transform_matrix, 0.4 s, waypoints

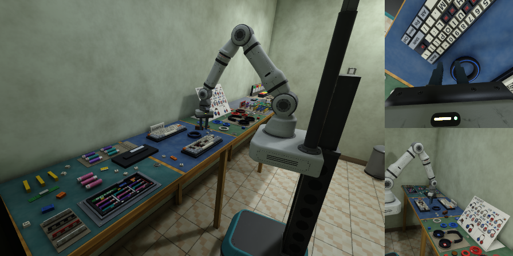R 505 -18 80, 0 1 -100, 77 64 0, 25. Base. Camera 35 1050 523, 43 -83 -36, -88 -47 3
matrix: -0.639 0.769 -0.005 0.505 0.769 0.639 0.010 -0.018 0.011 0.003 -1.000 0.080; gripper: 0.025
base: 0.000 0.000 0.000

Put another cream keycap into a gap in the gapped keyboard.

matrix: -0.071 0.997 -0.009 0.518 0.997 0.071 0.002 -0.103 0.003 -0.008 -1.000 0.067
